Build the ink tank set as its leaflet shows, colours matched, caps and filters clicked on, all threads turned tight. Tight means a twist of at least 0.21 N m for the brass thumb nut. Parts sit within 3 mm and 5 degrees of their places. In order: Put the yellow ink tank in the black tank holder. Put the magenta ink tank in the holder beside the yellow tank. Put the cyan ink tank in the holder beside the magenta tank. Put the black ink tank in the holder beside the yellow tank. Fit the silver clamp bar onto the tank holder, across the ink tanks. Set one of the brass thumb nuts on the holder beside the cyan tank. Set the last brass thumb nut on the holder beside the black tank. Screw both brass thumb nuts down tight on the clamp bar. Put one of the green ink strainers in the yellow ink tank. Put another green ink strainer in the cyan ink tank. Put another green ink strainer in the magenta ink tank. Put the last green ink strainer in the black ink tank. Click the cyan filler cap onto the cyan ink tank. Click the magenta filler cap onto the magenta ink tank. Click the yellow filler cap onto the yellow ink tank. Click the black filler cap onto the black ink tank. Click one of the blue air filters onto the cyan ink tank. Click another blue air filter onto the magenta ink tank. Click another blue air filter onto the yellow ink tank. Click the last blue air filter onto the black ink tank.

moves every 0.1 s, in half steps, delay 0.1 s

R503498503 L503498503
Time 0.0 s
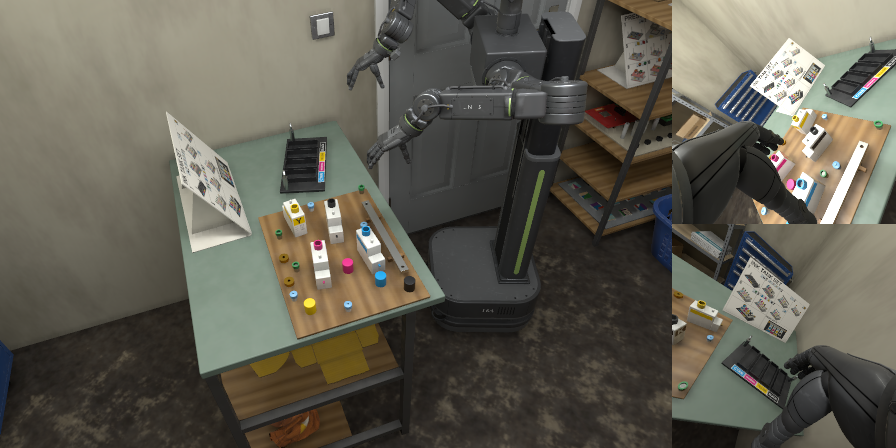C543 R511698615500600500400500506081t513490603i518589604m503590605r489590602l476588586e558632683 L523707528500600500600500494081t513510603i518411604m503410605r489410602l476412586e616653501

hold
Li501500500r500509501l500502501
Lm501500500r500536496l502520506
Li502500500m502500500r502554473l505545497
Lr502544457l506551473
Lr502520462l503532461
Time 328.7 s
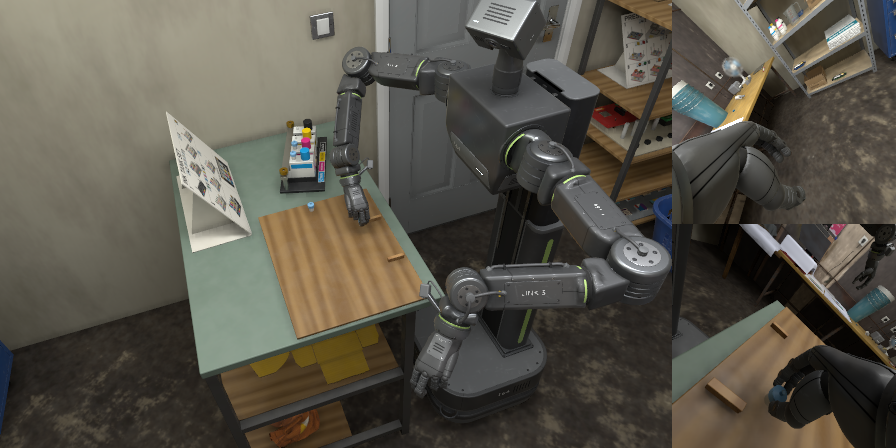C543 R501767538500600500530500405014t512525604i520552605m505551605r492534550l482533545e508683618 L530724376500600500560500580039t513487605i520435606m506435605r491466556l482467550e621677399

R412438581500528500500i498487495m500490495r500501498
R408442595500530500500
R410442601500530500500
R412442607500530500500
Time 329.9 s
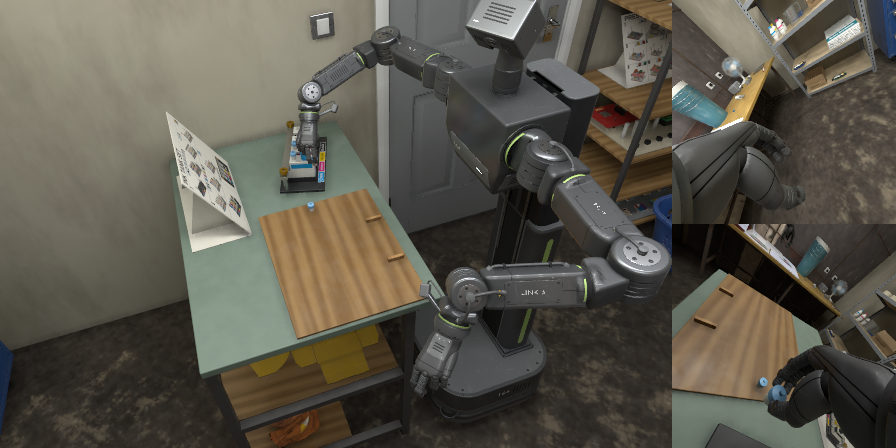C543 R465740585501600499482499402014t513525604i521551605m505551605r492535547l482535543e530678639 L530724376500600500560500580039t513487605i520435606m506435605r491466556l482467550e621677399

R479478637501544502500
R481492640500546500500
R471498641500546500500
R456500638502544499500
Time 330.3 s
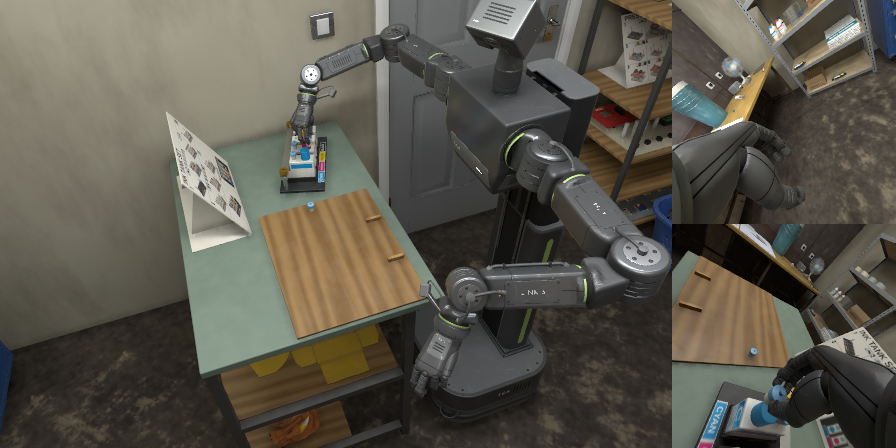C543 R460737606500600499460499408014t513525604i521551605m505551605r492535547l482535543e537678643 L530724377500600500560500580039t513487605i520435606m506435605r491466556l482467550e621677399

R442502634503542500500
R436514623503538500500
R437528612503534500500e444500471 Le500502500
R454546582503526500500e446502469
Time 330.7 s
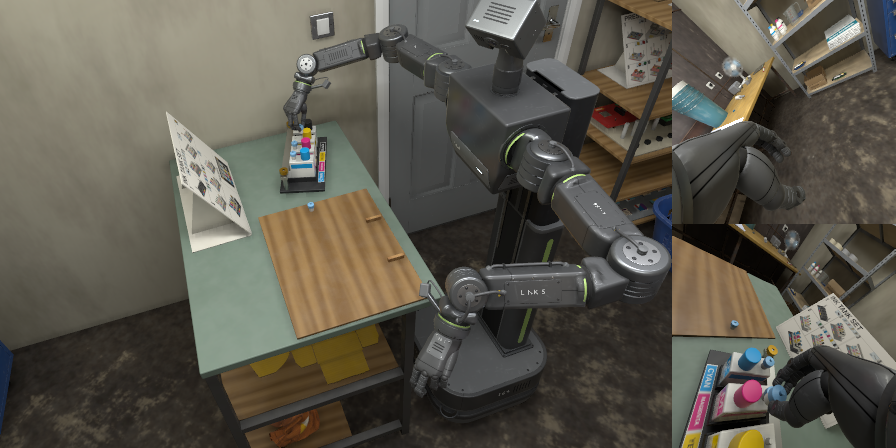C543 R452738626501600499441499419014t513525604i521551605m505551604r492535547l482535543e536678643 L530724377500600500560500580039t513487605i520435606m506435605r491466556l482467550e621677399

R469554554
R485544528
R495528512503504503500
hold
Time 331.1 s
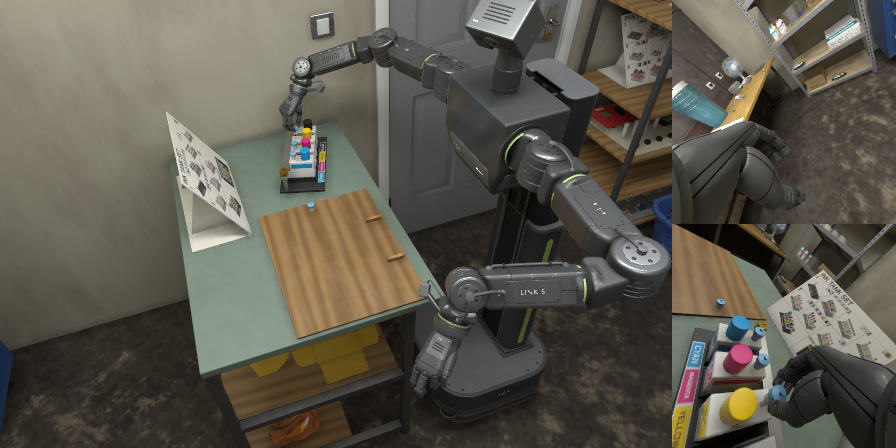C543 R447745635501600499434500425014t513525604i521551605m505551604r492535547l482535543e528679638 L530724377500600500560500580039t513487605i520435606m506435605r491466556l482467550e621677399

hold
hold
Rt504523491i496486495m499491496r499501499
hold
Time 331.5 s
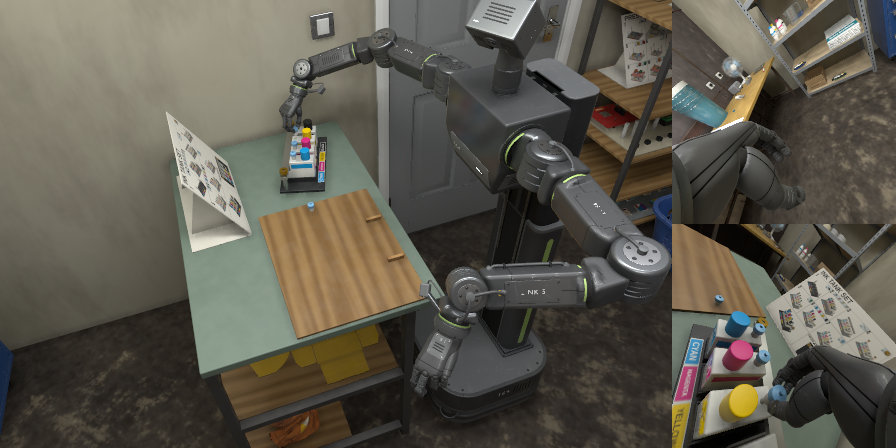C543 R447746635500600500434500425014t513525604i521551605m505551604r492535547l482535543e528679638 L530724377500600500560500580039t513487605i520435606m506435605r491466556l482467550e621677399

hold
R502498496
hold
hold
